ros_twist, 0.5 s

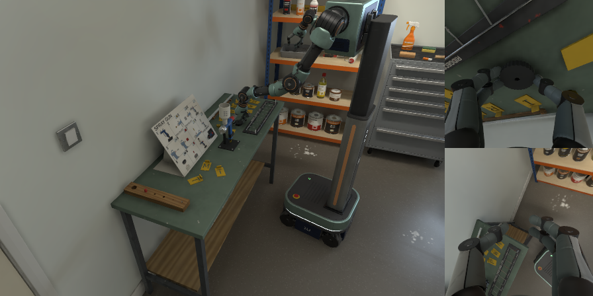R 513 -390 369, 48 -17 -86, -74 -60 -29, 33, tips 0 -26 145, 12 25 147, -12 24 147. L 559 249 20, 29 -10 -95, 31 95 -1, 49, tips 0 32 145, 12 -35 146, -12 -33 146. Base. Camera -381 1655 979, 50 -65 -57, -81 -59 -3

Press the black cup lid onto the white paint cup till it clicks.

right_twist: {linear: {x: 0.000, y: 0.000, z: 0.000}, angular: {x: 0.00, y: 0.00, z: 0.00}}
right_gripper: {position: 0.034}
right_thumb: {thumb_x: 0.000, thumb_y: 0.000, thumb_z: 0.000}
right_index: {index_x: 0.000, index_y: 0.000, index_z: 0.000}
right_middle: {middle_x: 0.000, middle_y: 0.000, middle_z: 0.000}
left_twist: {linear: {x: -0.001, y: 0.003, z: 0.040}, angular: {x: 0.01, y: 0.00, z: -0.01}}
left_gripper: {position: 0.034}
left_thumb: {thumb_x: 0.000, thumb_y: 0.000, thumb_z: 0.000}
left_index: {index_x: 0.000, index_y: 0.002, index_z: -0.001}
left_middle: {middle_x: 0.000, middle_y: 0.002, middle_z: 0.000}
cmd_vel: {linear: {x: 0.000, y: 0.000}, angular: {z: 0.000}}
